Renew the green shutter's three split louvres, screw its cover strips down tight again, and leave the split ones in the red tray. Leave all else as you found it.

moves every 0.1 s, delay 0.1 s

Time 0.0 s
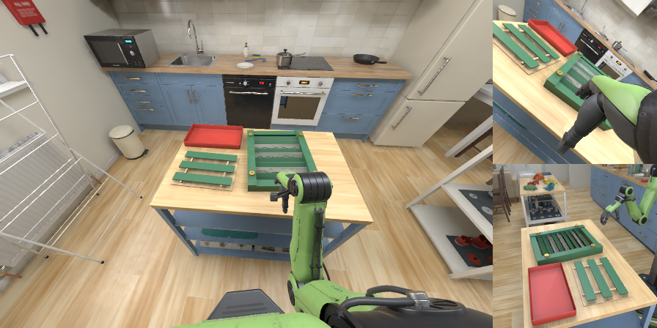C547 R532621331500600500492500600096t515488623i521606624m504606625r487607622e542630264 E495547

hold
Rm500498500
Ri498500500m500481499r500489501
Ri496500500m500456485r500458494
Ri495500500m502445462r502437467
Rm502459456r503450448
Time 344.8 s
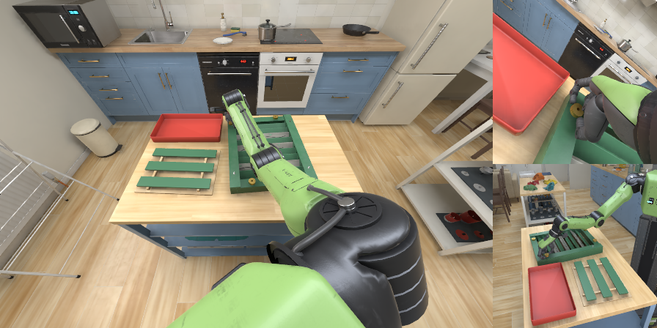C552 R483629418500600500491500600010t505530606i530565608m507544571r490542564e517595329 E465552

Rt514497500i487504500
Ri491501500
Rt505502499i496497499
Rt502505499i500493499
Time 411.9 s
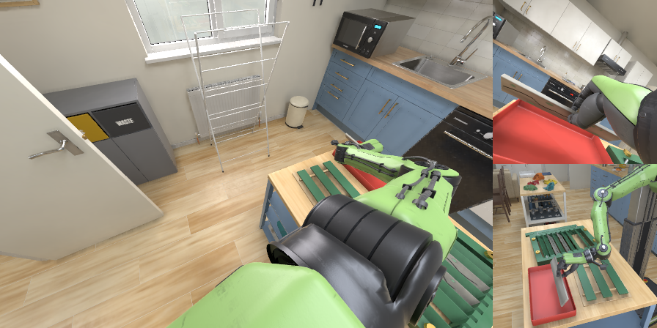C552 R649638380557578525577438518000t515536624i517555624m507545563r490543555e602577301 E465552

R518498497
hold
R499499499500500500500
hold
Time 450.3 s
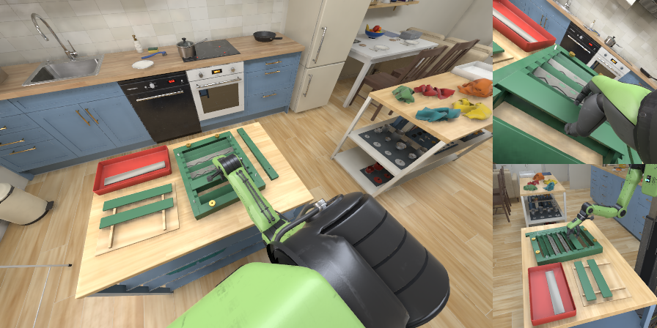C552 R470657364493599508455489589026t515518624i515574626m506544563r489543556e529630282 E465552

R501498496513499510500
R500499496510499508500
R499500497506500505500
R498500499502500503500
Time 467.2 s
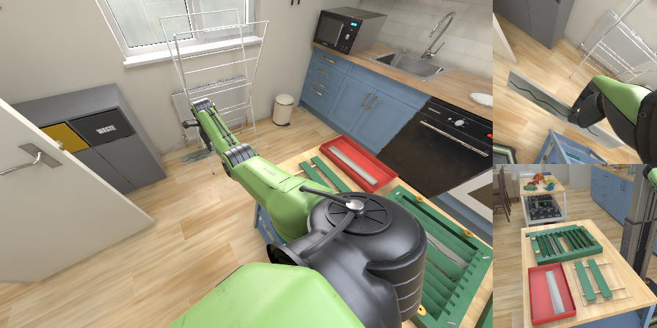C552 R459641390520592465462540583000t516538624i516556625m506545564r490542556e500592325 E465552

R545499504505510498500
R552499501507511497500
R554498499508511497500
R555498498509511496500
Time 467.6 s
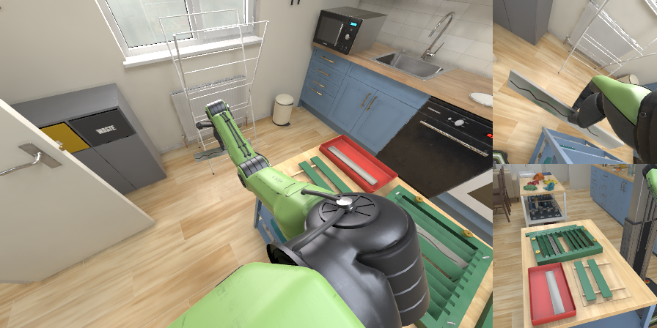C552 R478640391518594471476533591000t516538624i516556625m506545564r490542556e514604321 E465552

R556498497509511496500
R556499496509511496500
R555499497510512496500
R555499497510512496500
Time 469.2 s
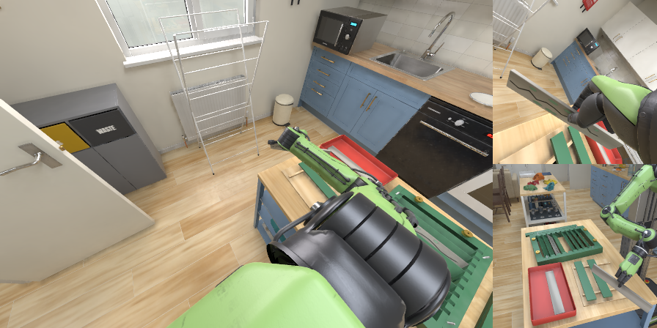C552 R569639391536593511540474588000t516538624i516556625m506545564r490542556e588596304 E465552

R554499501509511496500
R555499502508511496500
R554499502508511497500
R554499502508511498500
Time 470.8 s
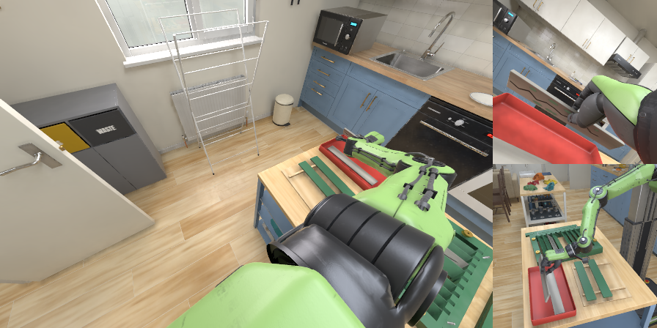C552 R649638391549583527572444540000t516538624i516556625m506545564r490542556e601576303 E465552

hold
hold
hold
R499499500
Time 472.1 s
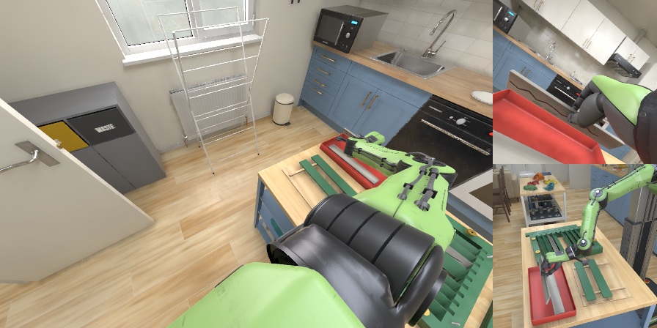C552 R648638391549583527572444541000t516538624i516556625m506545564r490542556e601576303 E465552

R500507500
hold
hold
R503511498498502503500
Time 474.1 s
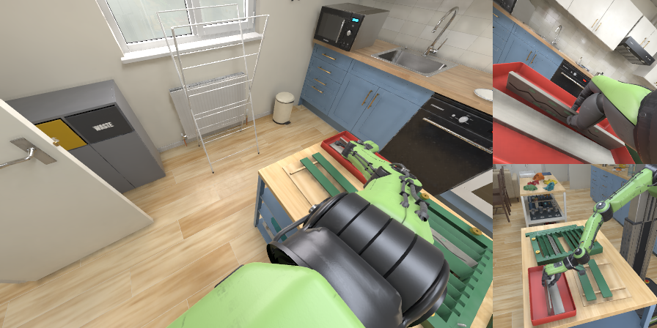C552 R649653390539590519580457542007t516531624i516561625m506545564r490542558e594588305 E465552

Rm500499505r500499506
Rr500499505
Rm500500502r500499504
R496500498501500499500
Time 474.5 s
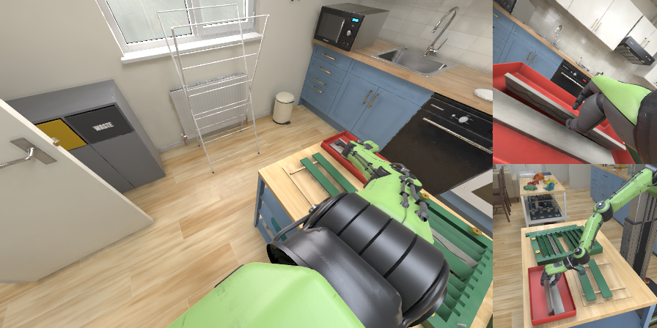C552 R649653390539590519580457542013t515527624i515566625m506544570r490540565e594588305 E465552

R493500496t500496500i500505500m500500502
R494500496t500488500i500513500m500500502
Rt500486500i500514500m500500502
Rm500500502
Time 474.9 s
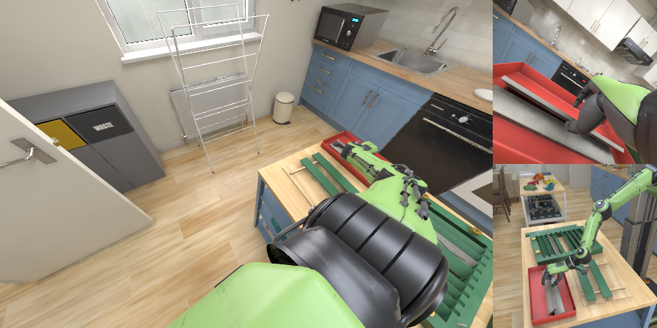C552 R647653389540590520580456541029t515517625i515577625m507544572r490540566e595587303 E465552

Rm500500502
hold
hold
hold
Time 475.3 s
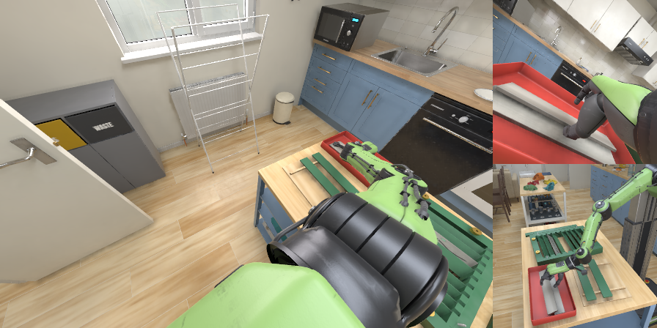C552 R647653389540590520580456541035t515512624i515581625m507544574r490540566e595587303 E465552

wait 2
R499493500500502498500
R499486500501505497500
R499479501501509496500
R495477500500511496500
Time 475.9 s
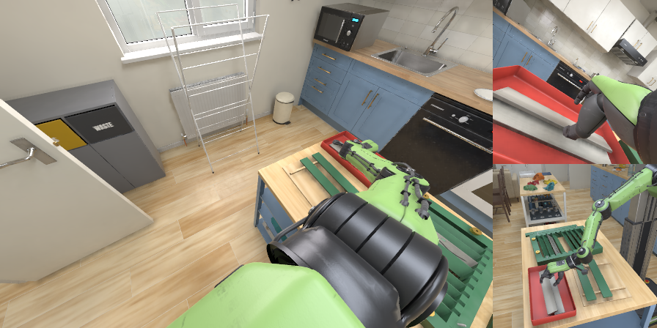C552 R647648389544588518581452535035t515512624i515581625m507544574r490540566e595586304 E465552

R477483500498507496500
R457493497496501497500
R447498494495498499500
R445499493495497500500
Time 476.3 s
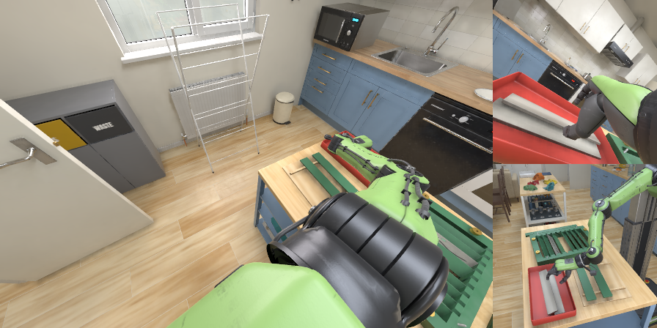C552 R632643388548587512580451534035t515512624i515581625m507544574r490540566e596585304 E465552

R445499493495496502500
R446500493496495503500
R446500493497495504500
R447500493497494505500
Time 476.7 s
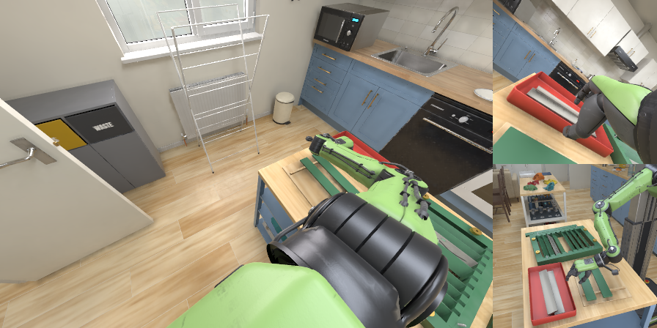C552 R610643384544589511579455541035t515512624i515581625m507544574r490540566e595588303 E465552

R446500493497493506500
R446500494497493507500
R446499494497493508500
R446499494496493509500
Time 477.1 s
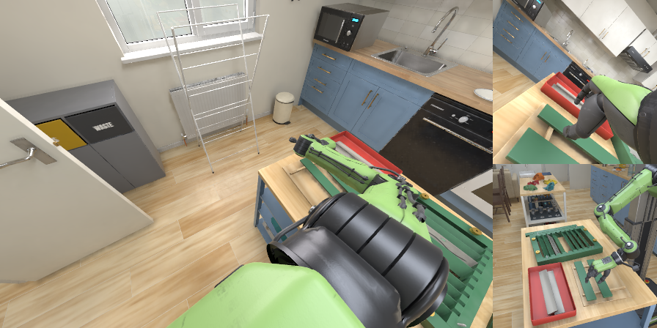C552 R588642381535593511579465551035t515512624i515581625m507544574r490540566e592594302 E465552

R446500494496493509500
R447500494496493510500
R446500494496492510500
R447499495496492510500
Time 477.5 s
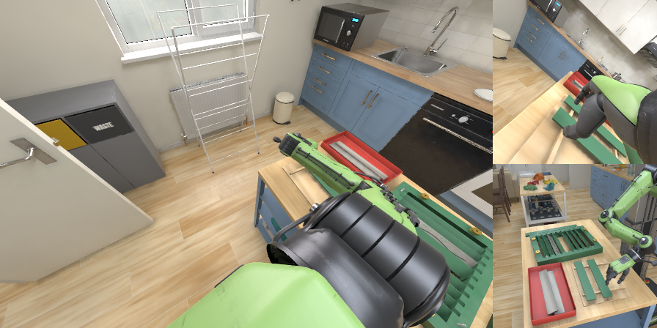C552 R565642379521597508576478561035t515512624i515581625m507544574r490540566e584602302 E465552

R447499495496492510500
R449499495496493510500
R457500495497494509500
R468500496498495506500
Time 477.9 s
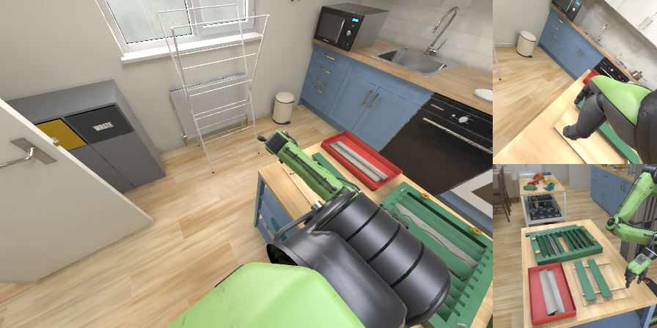C552 R544642376507600505572492569035t515512624i515581625m507544574r490540566e573610302 E465552

R482500498499497503500
R493500499499499501500
hold
R500500500500500500500
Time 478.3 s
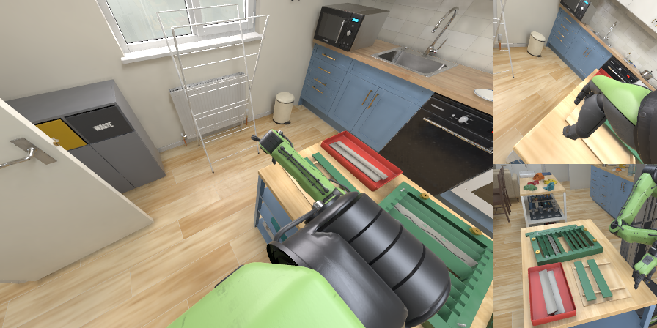C552 R540642376504600503570495571035t515512624i515581625m507544574r490540566e569612302 E465552

hold
R500500500
B500500496
B500500484
B500500466
B500500449
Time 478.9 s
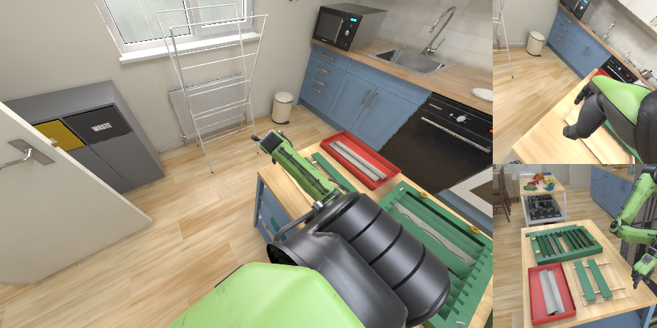C552 R540642376504600503570495571035t515512624i515581625m507544574r490540566e571612301 E465552

R502500499 B500500437
B500500432
B500500431
B500500436
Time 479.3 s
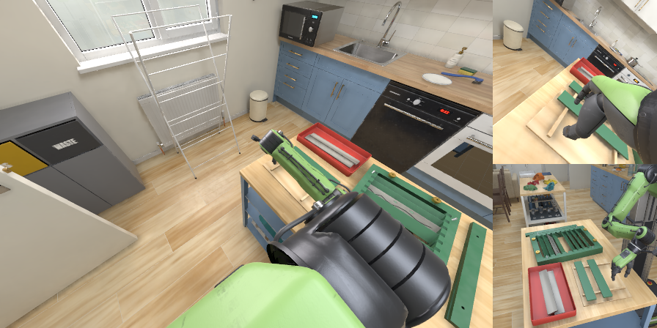C552 R540642376504600503570495571035t515512624i515581625m507544574r490540566e572612301 E465552

B500500446
B500500462
B500500479
R499499501
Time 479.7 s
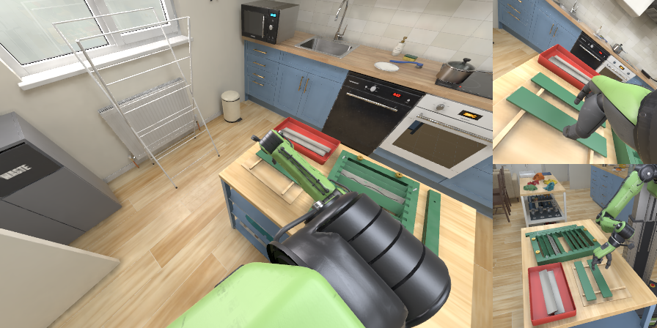C552 R540642376503600503570495571035t515512624i515581625m507544574r490540566e570612302 E465552

R498499501
hold
hold
hold
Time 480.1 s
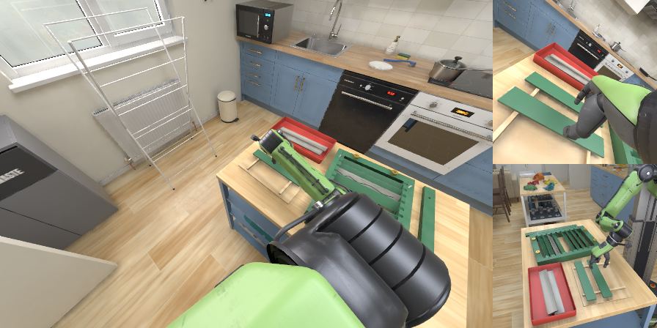C552 R540642376503600503570495571035t515512624i515581625m507544574r490540566e570612302 E465552

R499514499499499501500
R498527499498498502500
R499530499498499502500
R500524500498500502500
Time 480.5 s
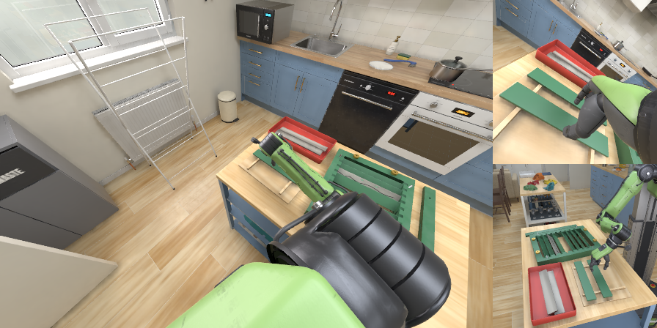C552 R539649376502600501569498573035t515512624i515581625m507544574r490540566e569614300 E465552

R500517500
R500512500500500501500
R500508500500500501500
R499505499
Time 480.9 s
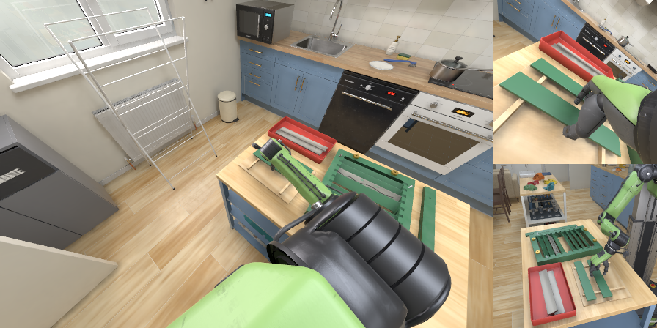C552 R539656376499600500569501572035t515512624i515581625m507544574r490540566e568615298 E465552

hold
R500500500
Rt500506500i500496500
Ri500495500
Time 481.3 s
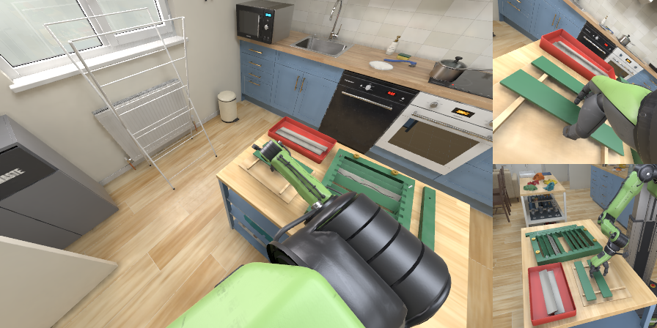C552 R539656375499600500569501572034t515513624i515580625m507544574r490540566e568615298 E465552

Rt500506500i500495500
Rt500504500i500495500
Rt500499500i500500501
Rt500504500i501496500m500500499
Rt500508499i501492499m500500497r500501498
Rt500512498i501489498r500500497
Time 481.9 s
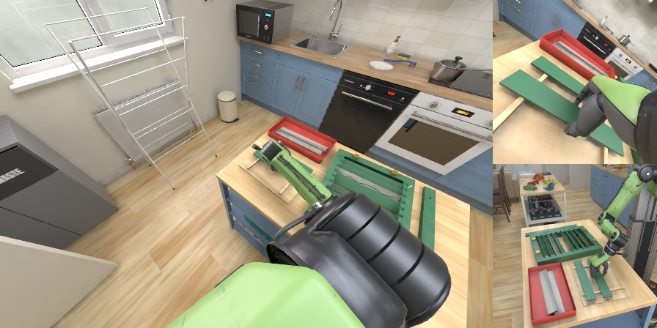C552 R539656376499600500569501572027t515518625i515575626m507544573r490540565e568615298 E465552

Rm500500497r500500497
Rt501512498i501488498m500500497r500500497
Rm500500497r500500497
Rm500500497r500500497
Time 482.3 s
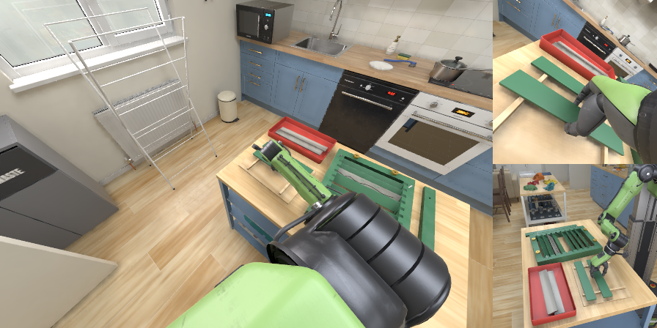C552 R539656376499600500569501572026t515519624i515575625m507544569r490540561e568615298 E465552

Rm500500497r500501497
hold
Rm500500497r500501498
hold
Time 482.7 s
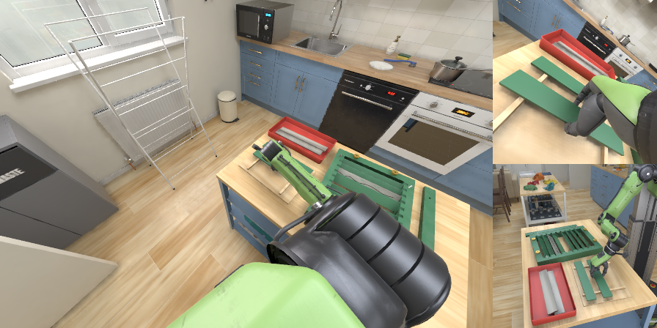C552 R539656375499600500569501572026t515519624i515575625m507544566r490541558e568615298 E465552

R500500499m500500497r500501498
hold
hold
R500500500
hold
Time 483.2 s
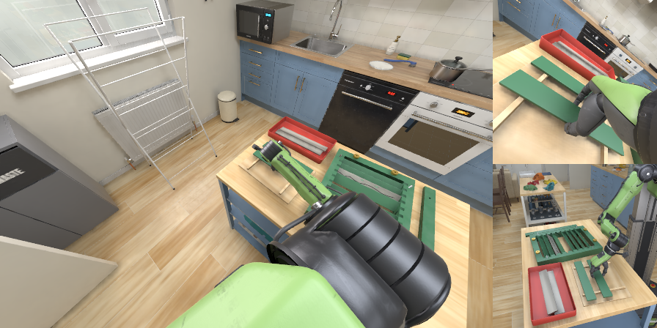C552 R539656375499600500569501572026t515519624i515575625m507544563r490542556e568615298 E465552

R500499500
R500496500
R500491500501500499500
R500485500
R500478499501500498500
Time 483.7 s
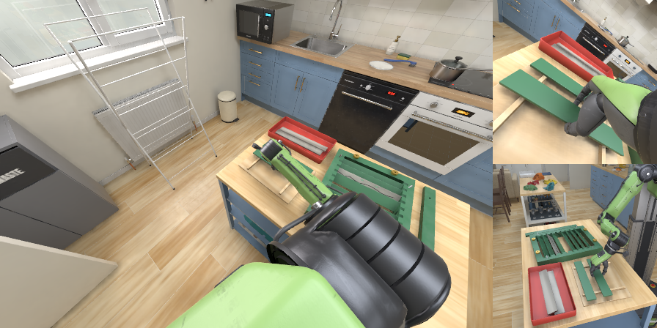C552 R540653375500600501569499572026t515519624i515575625m507544563r490542556e569615299 E465552

R499471500502500497500
R499474500502500498500
hold
R500497500
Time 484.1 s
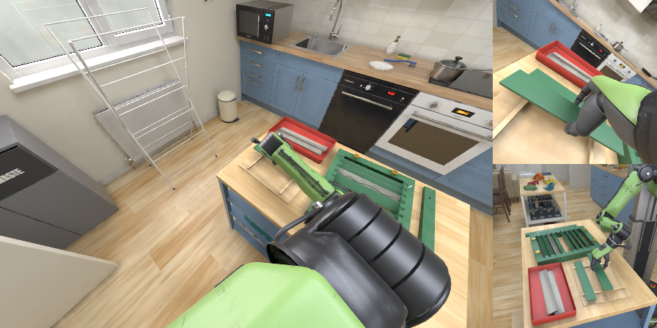C552 R539644375503600503569496572026t515519624i515575625m507544563r490542556e570613301 E465552

hold
hold
R500496499
R500492499500501499500
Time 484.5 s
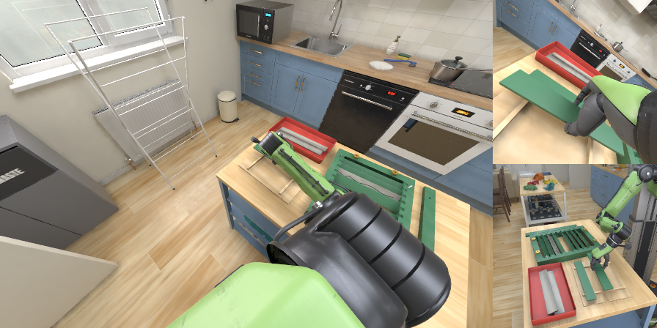C552 R539644375503600503569496572026t515519624i515575625m507544563r490542556e570613301 E465552

R500488500500502499500
R499487501
R499491500500501500500
R500496499500501500500
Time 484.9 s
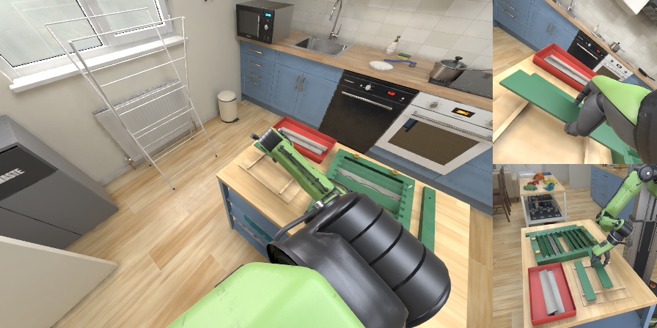C552 R539639375504600503571495571026t515519624i515575625m507544563r490542556e569612303 E465552

hold
hold
B500500499
B500500495
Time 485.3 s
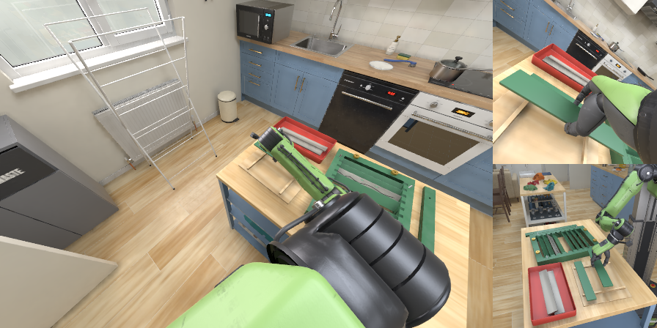C552 R539639375504600503571495570026t515519624i515575625m507544563r490542556e569612303 E465552

B500500488
B500500478
R501500500 B500500468
B500500460
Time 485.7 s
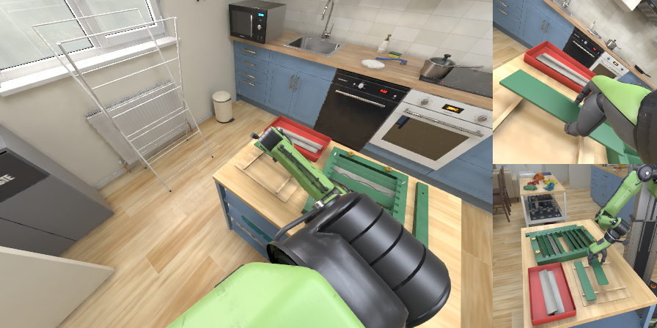C552 R540639375504600503571495570026t515519624i515575625m507544563r490542556e569612303 E465552

B500500452
B500500445
B500500438
R501499499 B500500432
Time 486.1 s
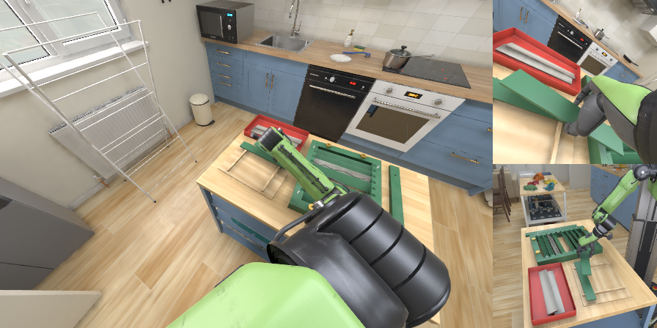C552 R540639375504600503571495570026t515519624i515575625m507544563r490542556e569612303 E465552

B500500426
B500500422
R500500499500500500500 B500500419
B500500416
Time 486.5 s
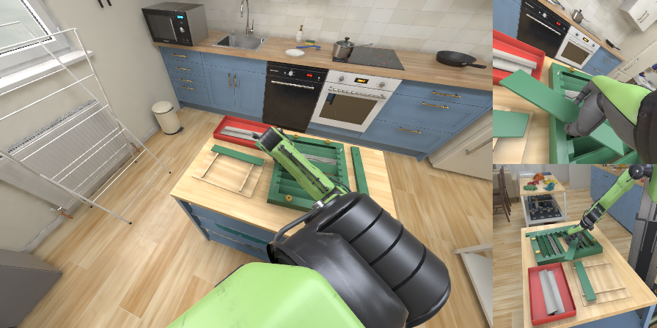C552 R540639375504600503571495570026t515519624i515575625m507544563r490542556e569611303 E465552

B500500415
B500500414
R501499500 B500500414
B500500416
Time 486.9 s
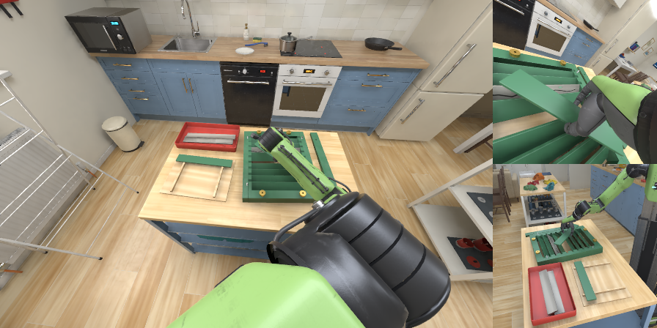C552 R540639375504600503571495570026t515519624i515575625m507544563r490542556e569611303 E465552

B500500418
B500500423
B500500427
R499500500 B500500432
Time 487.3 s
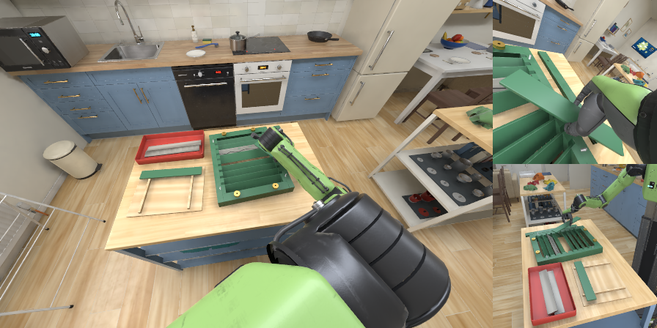C552 R540639375504600503571495570026t515519624i515575625m507544563r490542556e569611303 E465552

B500500438
B500500446
B500500454
Rt502512498m500501500r500501500 B500500462
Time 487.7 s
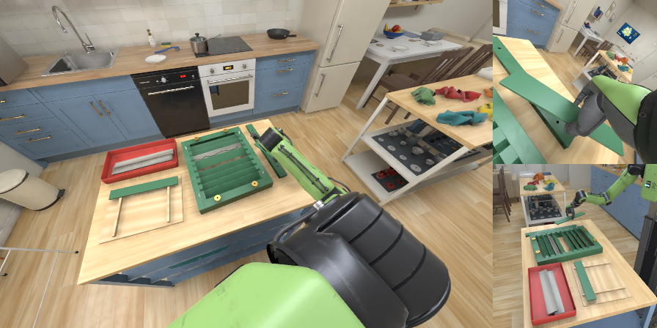C552 R540639375504600503571495570026t515519624i515575625m507544563r490542556e569612303 E465552

R499499500 B500500470
B500500478
B500500488
R499499500
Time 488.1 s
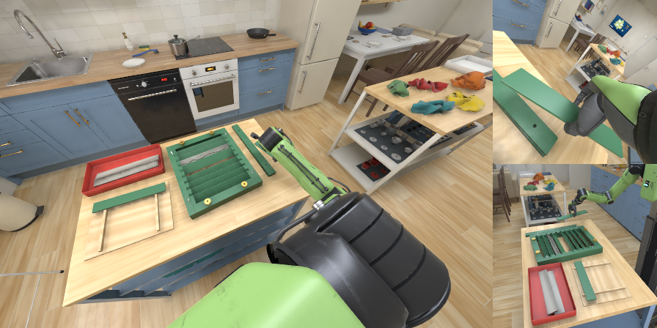C552 R540639375504600503571495570026t516519624i515575625m507545563r490543556e569612304 E465552

hold
hold
hold
hold
R490500502499495501500
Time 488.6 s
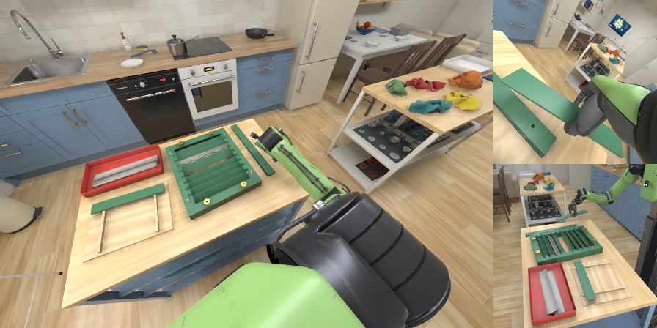C552 R539639375504600503571495570026t517519624i515575625m507545563r490543556e569612304 E465552

R478500504499489502500
R468500505499485503500
R464500505498483503500
R461500505498481503500
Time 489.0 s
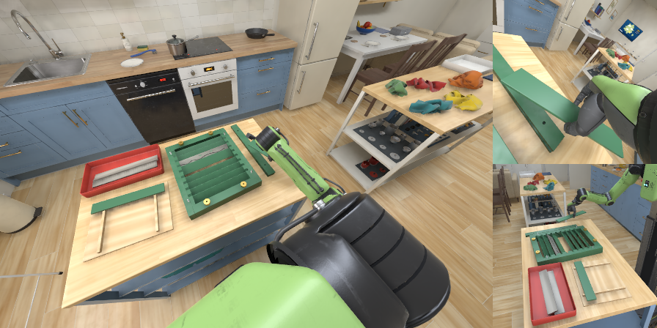C552 R530639377500600501559499581026t517519624i515575625m507545563r490543556e562615304 E465552

R460501506499481503500
R459501506500481503500
R459501506500481502500
R458500506500481502500t500511498i501487498
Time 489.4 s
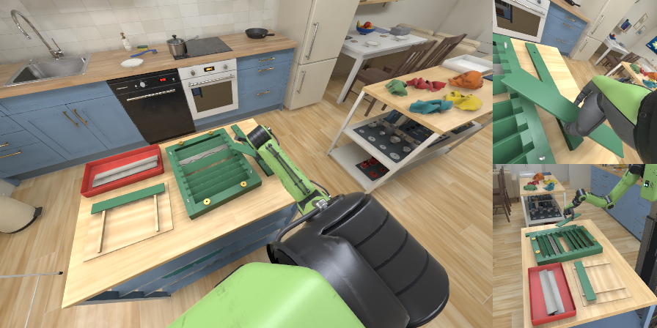C552 R514639379497600499535502594026t517519624i515575625m507545563r490543556e551618304 E465552

R457500506500481501500
R456501506500481501500
R455501507500481501500
R454501507501481500500
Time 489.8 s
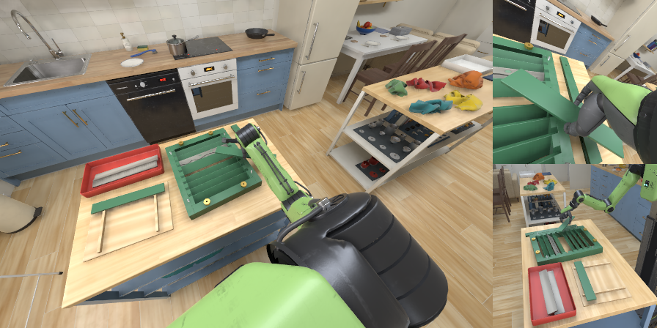C552 R496640382496600498508503600026t516518624i515574625m507545563r490543556e537620305 E465552

R453500506501481500500
R452500506501481500500
R451501506501481499500
R450501506501481499500
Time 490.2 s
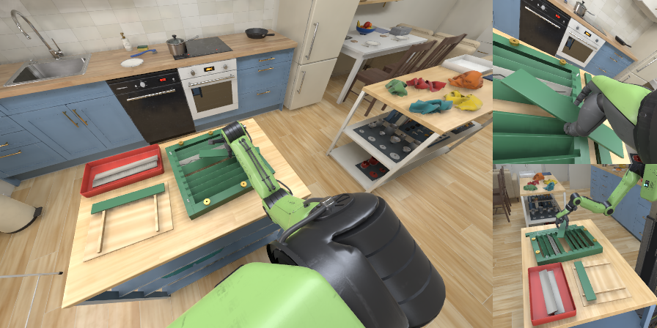C552 R476640385498600498480502598026t516518624i515574625m507545563r490543556e521618307 E465552

R451500506502482499500
R458500504502484499500t499512498i501488498
R467500502501488499500
R481500501501493499500
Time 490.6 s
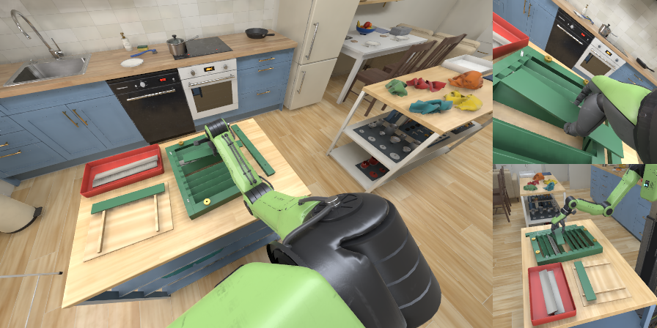C552 R458641387501600499457501590026t516519624i515574625m507545563r490543556e509613309 E465552

hold
hold
hold
B500500502
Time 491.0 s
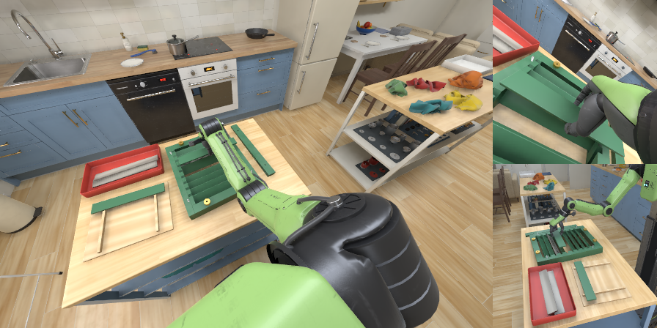C552 R455641387501600500453501588026t515519624i515574625m507545563r490543556e508612309 E465552

B500500509
B500500514
B500500512
hold
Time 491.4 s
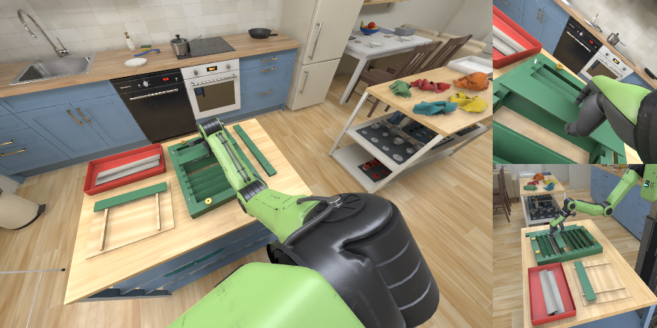C552 R455641387501600500453501588026t515519624i515574625m507545563r490543556e507612309 E465552

hold
hold
R503511500
R504521501499501499500
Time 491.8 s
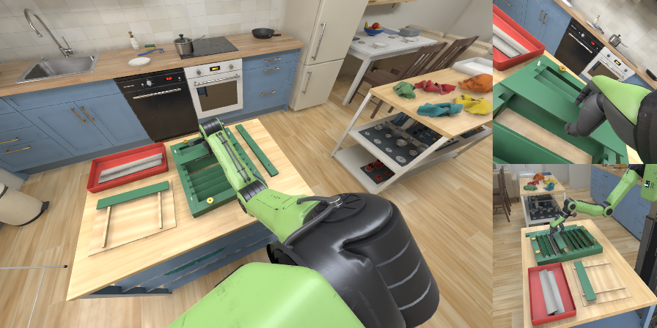C552 R455641388501600500453500588026t515519624i515574625m507545563r490543556e508613309 E465552

R504523500
R501515501
R500510500
R499505500
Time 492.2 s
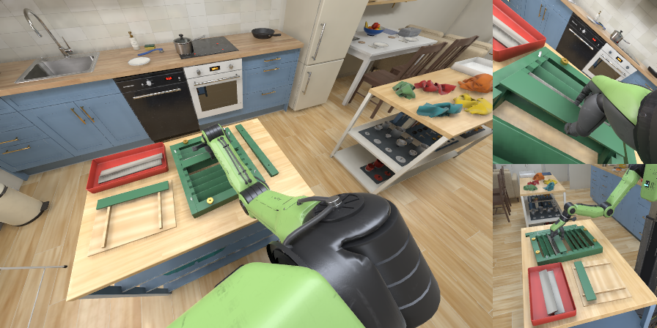C552 R456649388502600499454502589026t515519624i515574625m507545563r490543556e509614308 E465552

hold
R500501499
hold
hold
